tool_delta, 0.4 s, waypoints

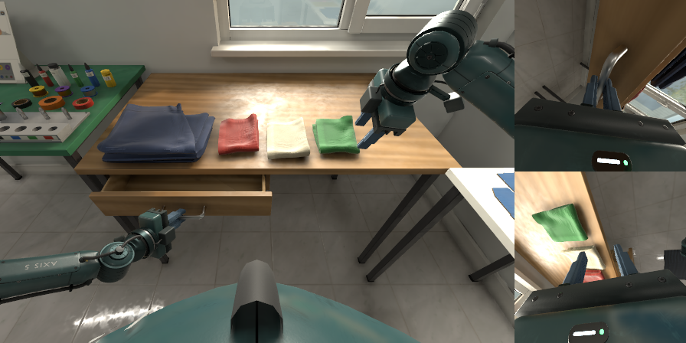R 231 289 401, -6 94 35, -10 34 -94, 50. L -220 549 356, 34 46 82, -1 -87 49, 12. Base. Head 0 46. Camera 1228, 0 72 70, 100 0 0

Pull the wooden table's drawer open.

R500500500 L497493491500500500494 B500500500
